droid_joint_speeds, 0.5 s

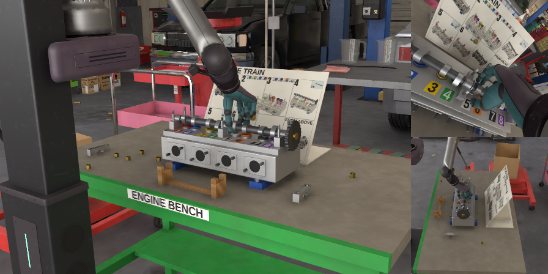R joints -10 78 -43 115 -39 -61 51, 457 -158 141, 0 2 -100, 100 -3 0, 44, tips 15 17 125, 23 76 126, 6 76 125, -10 40 66, -22 39 60. Torso joints 916. Base. Camera -714 -904 499, 78 57 -27, 58 -81 -3

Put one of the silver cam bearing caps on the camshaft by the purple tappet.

[0.09, -0.28, -0.26, 0.09, -0.43, -0.09, 0.11, 0.54, 0.000, 0.000, 0.000, 0.000, 0.000, 0.000, 0.000, 0.000, 0.000, 0.000, 0.000, 0.000, 0.000, 0.000, 0.000, 0.001, 0.000, 0.000, 0.000]
